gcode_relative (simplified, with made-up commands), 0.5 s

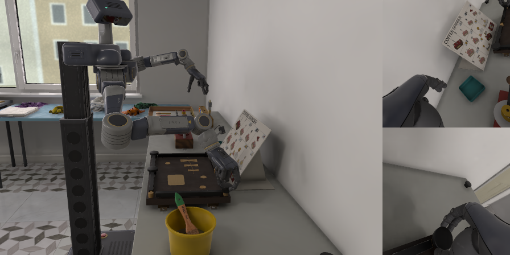R 510 -441 86, 0 1 -100, 70 -71 0, 36, tips 15 20 124, 24 71 125, 6 71 125, -10 43 56, -22 42 51. L 490 340 309, 0 0 -100, -76 65 0, 96, tips 15 12 123, 24 -106 124, 6 -107 125, -10 -41 66, -22 -39 60. Base. Camera 279 -1375 555, 10 96 -26, 99 -10 2

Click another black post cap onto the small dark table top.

T1 G91 G1 X-0.8 Y-0.4 Z-5.2 A0.0 B0.0 C0.0 S21.4
